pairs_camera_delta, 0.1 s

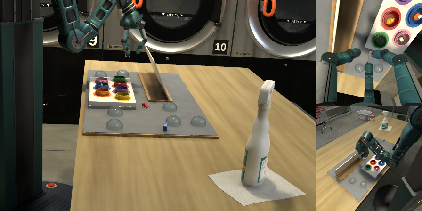R -116 -231 1938, -8 95 31, -100 -8 -1, 29, tips 0 -30 152, 16 9 153, -17 10 153. Base. Camera 560, 8 -95 -31

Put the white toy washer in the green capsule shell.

position x=-24 y=+43 z=+2 rotation rx=-0.2 ry=+2.8 rz=+0.9 grip=-1 thumb thumb_x=+0 thumb_y=+0 thumb_z=+0 index index_x=-1 index_y=+0 index_z=+0 middle middle_x=+0 middle_y=-1 middle_z=+0 | base forward=+0 left=+0 turn_left=+0.0
